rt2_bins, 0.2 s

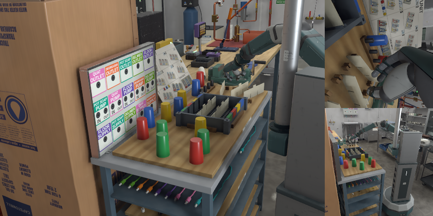R 443 693 154, 58 11 -81, -18 98 0, 20, tips 15 29 124, 24 64 126, 6 65 125. Base. Camera -1034 -261 689, 65 66 -37, 70 -71 -5

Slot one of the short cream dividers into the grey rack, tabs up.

0 104 135 128 129 125 139 202 128 128 128 128 128 128 128 128 128 128 128 128
